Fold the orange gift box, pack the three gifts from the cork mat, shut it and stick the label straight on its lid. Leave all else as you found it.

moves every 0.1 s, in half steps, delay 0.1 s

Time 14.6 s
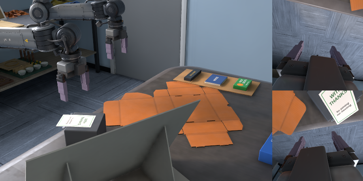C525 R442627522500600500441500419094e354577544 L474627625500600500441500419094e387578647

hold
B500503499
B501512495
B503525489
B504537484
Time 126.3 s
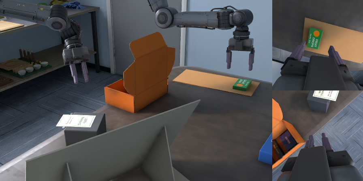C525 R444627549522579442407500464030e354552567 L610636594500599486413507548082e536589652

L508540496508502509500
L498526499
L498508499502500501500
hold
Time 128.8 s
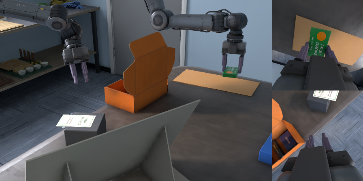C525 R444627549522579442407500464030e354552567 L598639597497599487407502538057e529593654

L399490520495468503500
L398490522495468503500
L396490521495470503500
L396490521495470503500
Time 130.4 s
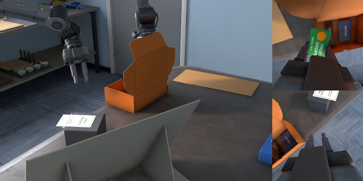C525 R444627549522579442407500464030e354552567 L511631595508596473416492446057e507603699

L439500411495476509500
L439500411495476509500
L441500416498476508500
L447498424498478508500
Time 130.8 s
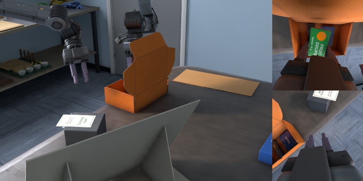C525 R444627549522579442407500464030e354552567 L497631576507596472429485431057e511603679

L460498443496484505500
L474500464497490503500
L488500484
hold
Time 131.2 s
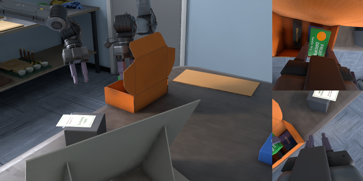C525 R444627549522579442407500464030e354552567 L488631565506596472438482424057e509601665

L500500500500500500500
hold
L503504499502500501500
L503526497511500499500
L503550497520500498500
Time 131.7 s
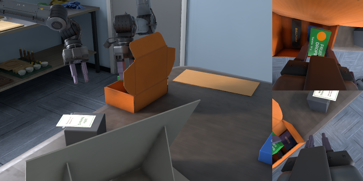C525 R444627549522579442407500464030e354552567 L489632564506596473438483424057e507601663

L504560495522500497500
L506562496522500497500
L503556497517500499500
L503544499511500499500
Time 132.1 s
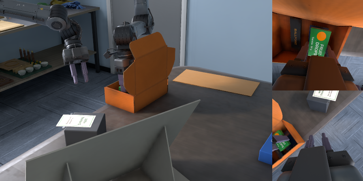C525 R444627549522579442407500464030e354552567 L489646564508599490437497422057e503599657

L502528501
L500514500502500501517
hold
hold
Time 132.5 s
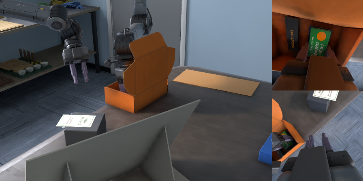C525 R444627549522579442407500464030e354552567 L490651564508599494438500422057e502599656

hold
L500502500500500500500
hold
hold
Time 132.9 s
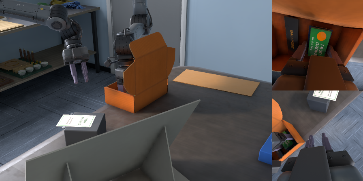C525 R444627549522579442407500464030e354552567 L490651563508599494438500422074e502599656

hold
L499472502498500499500
L499442502494500500500
L502432501480500502500
L503432503470500503500
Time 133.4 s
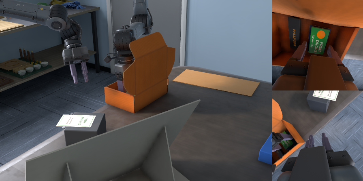C525 R444627549522579442407500464030e354552567 L489645563508599491438498422074e504599656

L507446511472508495500
L514462515479514487500
L521472519485520481500
L524480523487524475500
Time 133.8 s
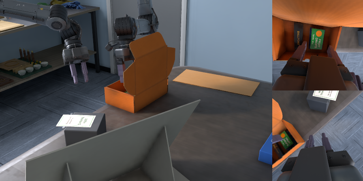C525 R444627549522579443407500464030e354552567 L491633566511595471433485427074e513601665

L525482525487524475500
L527482526489524475500
L524482524489524475500
L520486521490520478500
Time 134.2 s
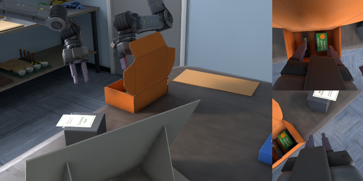C525 R444627549522579443407500464030e354552567 L497628571522588459418493442074e531597669

L515492513496512486500
hold
hold
hold
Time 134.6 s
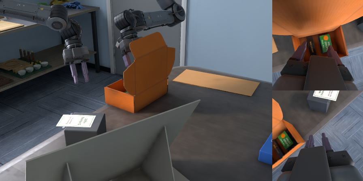C525 R444627549522579442407500464030e354552567 L500626574527584453413501451074e543591669

hold
B499497504
B495490514
B489479528
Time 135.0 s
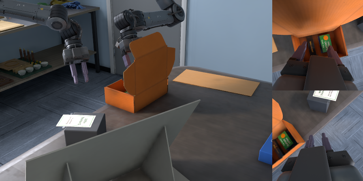C525 R444627549523579443407500464030e354552566 L500626574527584453413501450074e542591669

B483468542
B479460553
B476454561
B474449568
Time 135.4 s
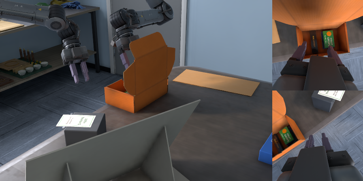C525 R444627551529579446412500453030e353552557 L496626583533584457420500440074e527591683

B474447571
B475447569
B476451565
B478457558
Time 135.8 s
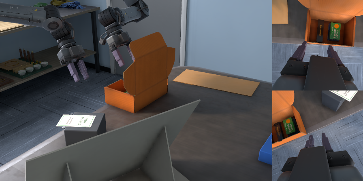C525 R443627555540579453424500435030e353552542 L488626598541584465434500425074e496591702

B482464548
L504500501 B486473536
B491484522
hold
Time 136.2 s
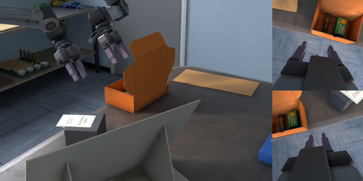C525 R442627558547579460435500424030e355552531 L479626607546584471447500415074e472591711

hold
hold
hold
hold
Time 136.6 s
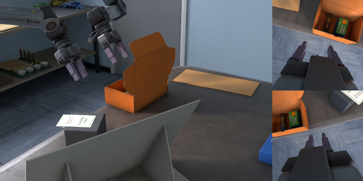C525 R443627558548579461436500423030e356552530 L480626608547584472448501415074e470591711

hold
hold
hold
hold
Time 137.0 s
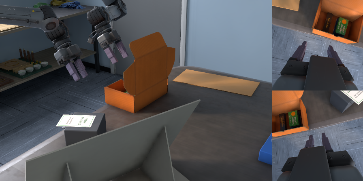C525 R443627558547579461436500423030e355552530 L479626608547584472448500415074e470591711

R516494490499492497540 L521494494497510497506
R534488480499484497540 L546486488495520496500
R550480470497478495540 L564482483493526496500
R559476467496474492540 L574480480490532492500
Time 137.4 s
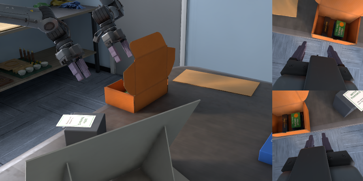C525 R448625555552578464443500418030e355549529 L486624606545582465439499420078e466593714

R562474463496472492540e498464487 L578478481490534491500
R562474463497470491540 L581476482490532491500e416530454
R564474460497470491529 L582476480490532491500e438518432
R563474462498470493500 L579478484490532491500e467506420
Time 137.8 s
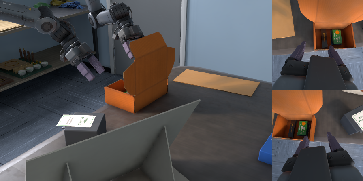C525 R461620547563573474462501408073e354542527 L504619601539576448421498439080e446602709

R564474466498470493500 L578480486490532492500e503494419
R564478466496472492500 L577480483490532492500e536484428
R562484463497482495500 L569482474494524494500
R558490464499490497500 L562488465497514497500
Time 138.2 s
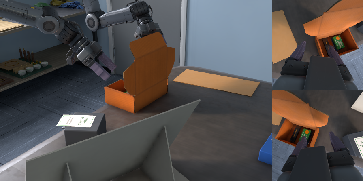C525 R476614539571570487482500402080e357538526 L521615597529570435409500459080e445601692

R545496471 L549494465498506499500
R530498478 L535498469
R514500490 L516500482
hold
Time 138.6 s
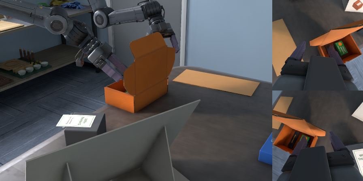C525 R485613533572569489485500401080e365539527 L530614590526569433407500464080e457596685

R500502500
hold
R504500499 L501500498
R518500497 L506500483
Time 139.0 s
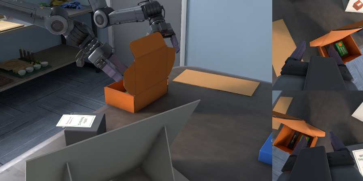C525 R485614533572569489485500401080e365539527 L530614590526569433407500463080e457595685

R530500497 L510500470
R532498500 L508498469
R522498503 L500498479
R501500511 L489500496
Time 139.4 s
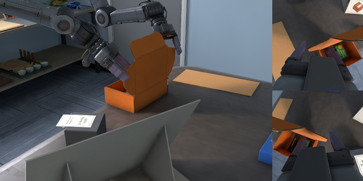C525 R491613533572569489485499401080e370540528 L532613584526569433407500464080e460594682

R484500518e489496496 L480502510
R474502521e481494494 L475502519
R474502523500500500460e481494494 L472500522500500500460
R477502524502506501460e488502498 L470502515502496501460
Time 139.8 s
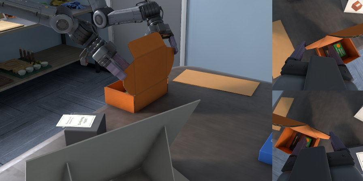C525 R487614537572569489485499401080e369539528 L527613586526569433407500463080e457595683

R484500529501512503460 L468502508504488501460
R494500532503518505460 L471500499504482501500
R503500535504522508460 L470500488505478504460
R509500524504528508460 L480502489506472506460
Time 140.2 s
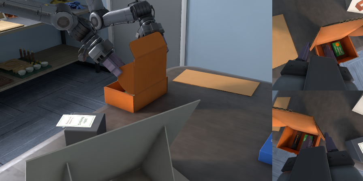C525 R484614542567571481473500404041e368540528 L521613589534571439412501453045e451598688

R512498516504534508460 L485502487506466506460
R511500512505536510500 L492502487508464507500
R510500508505536510500e565508527 L495502488508466507500
R509500505505534510500e561504526 L499500491506468506500
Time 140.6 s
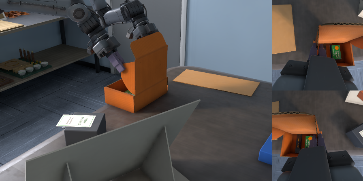C525 R486614545556576467449500414004e378542532 L519614586544577453427500431006e456597691

R508500509508528509500 L494502492506472506500
R503502505504516506500 L497502497504484506500
L497504501501496503500
R497504503
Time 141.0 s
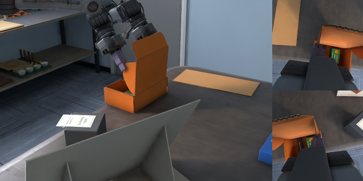C525 R487613545546579460435500424002e389544537 L519613585549580464440500420002e464593688

L497504501
hold
Re492530506
Re485556514
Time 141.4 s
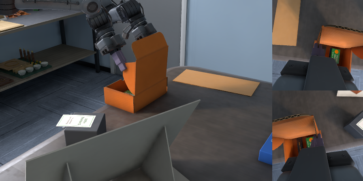C525 R487613545546579460435500424002e389544537 L519613585549579464440500420002e464593689

Re481564519
Re484562524
Re485562527
Re486562531
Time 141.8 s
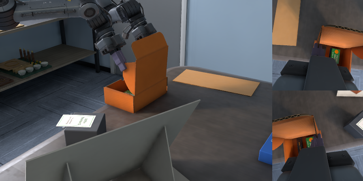C525 R487613545546579460435500424002e385556541 L519613585549579464440500420002e464593689

R499502502502500501500e487558534
Re488556536
Re490554539
Re489550541
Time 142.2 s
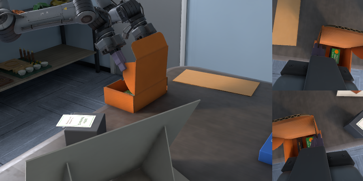C525 R487613545546579460435500424002e381570548 L519613585549579464440500420002e464593688

Re488546542
Re491542541
Re491538541
Re491536541
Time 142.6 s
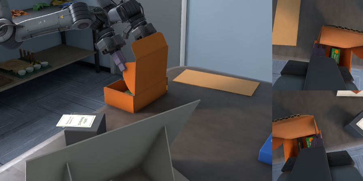C525 R487613545546579460435500424002e378582558 L519613585549579464440500420002e464593688

Re492532537
Re495528536
Re495526536
Re495522534
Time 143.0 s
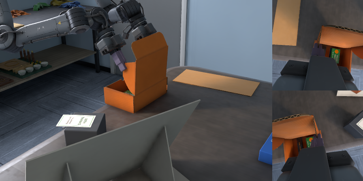C525 R487613545546579460435500424002e376586563 L519613585549579464440500420002e464593688

R499502502e496520532
Re498518531
Re501516530
Re501514528
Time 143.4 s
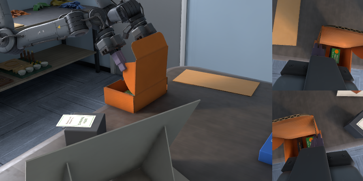C525 R487613545546579460435500424002e374591569 L519613585549579464440500420002e464593688

Re503512528
Re506510527
Re508508526
R499504504500500500500 L499504502498500499500
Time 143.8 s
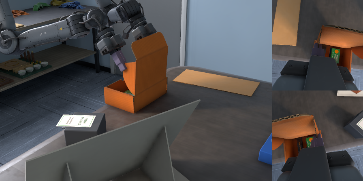C525 R487613545546579460435500424002e374593574 L519613585549579464440500420002e464593688

R491510510492500491500e471506491 L491510508490500491500
R482518517485500481500 L481518515483498480500
R476524522482500477500 L473522519480500477500
R477526520483498480500 L476526515482502477500
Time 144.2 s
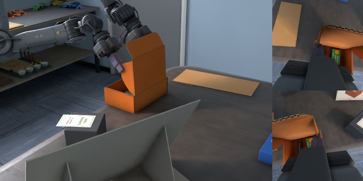C525 R484615548555569453434501425002e367594571 L516615588558569457440500420002e469592698

R481530519483500480500 L479530514483500480500
R481534519483500480500 L479534514483500480500
R482538517485498481500 L479538514483500480500
R482540517485500481500 L481540515483500480500
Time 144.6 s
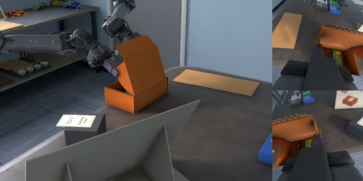C525 R480620551568548444435502424002e359588560 L512620591570549447440499420002e482583706

R485544514485500481500 L483544513483500480500e483514488
R487544513485500482500 L486544512483500480500
R489542509487500483500 L489540509483500480500
R491536508488500486522 L491534508486500485500
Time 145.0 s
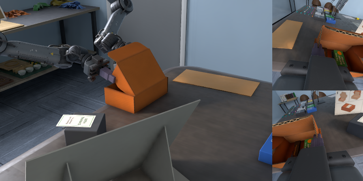C525 R476628553575525438436503423002e359591565 L508627594577526442440498420002e478586702

R496522505494500494500 L494522504494500494500
hold
hold
hold
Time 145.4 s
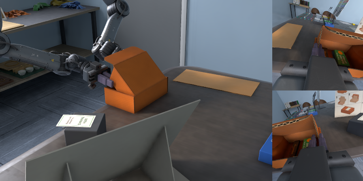C525 R475631554576518437436503423020e359594569 L507630594578517440440498420002e474589700

hold
R495500503
R477496518e489500496
R460492533499500502476e479502500
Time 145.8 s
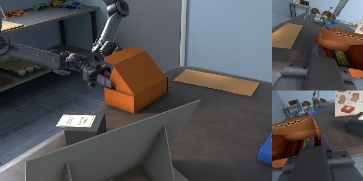C525 R475631555576519437436503423024e359594569 L507630594578517440440498420002e474589700

R460488538494498506500
R470486534486496510500
R479484527478496516500e486506510
R484484522475494519500e484510518
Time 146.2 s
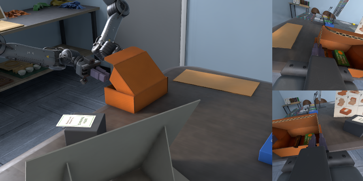C525 R467628563576519438438493422007e355594569 L507630594578517440440498420002e474589700

R488486523474494521500e482512522
R488486523472494520500e484512524
R488482523472494520500e484510522
R491482522472494522500e484510522
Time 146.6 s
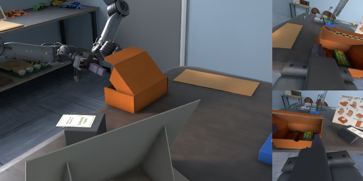C525 R464625568576518438445467423000e351596573 L507630594578517440440498420002e474589700

R495482522472492520500e486510525
R498482520472492520500e488510523
R499480516472494520500e490508524
R504476514474494521500e494508525
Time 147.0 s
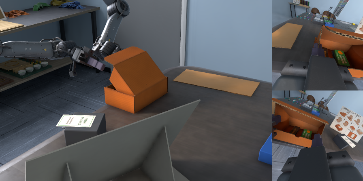C525 R463620572576518438457443430000e348599578 L507630594578517440440498420002e474589700

R508474513474494523500e496508524
R508476513472492522500e500508521
R511476512472492520500e504504514
R511474512472494520500e507504517
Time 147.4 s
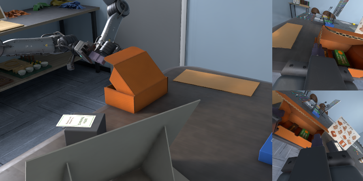C525 R465615575577518438472423443000e347600583 L507630594578517440440498420002e474589700

R511474512472494520500e506506521
R511474512474494521500e508506515
R511472512474494521500e507506517
R511474512472492522500e506506521
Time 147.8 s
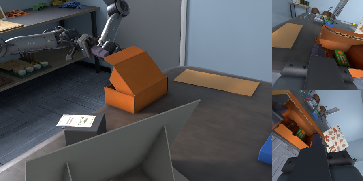C525 R467609578577518438488410459000e348601587 L507630594578517440440498420002e474589700

R511476512472492522500
R511476510474494521500
R511476510474494521500e514502515
R517480506475494519500e509504524
